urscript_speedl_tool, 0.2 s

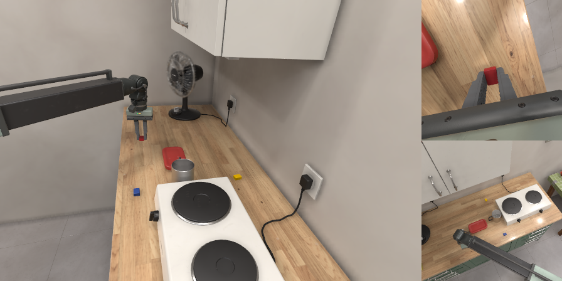R -287 551 1011, 0 100 1, -99 1 -12, 21. Camera 610, 4 48 88, 100 -8 0

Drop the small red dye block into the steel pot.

speedl(in_tool([0.001, 0.000, -0.099, 0.00, 0.00, 0.00]), a=5)
rq_move(219)
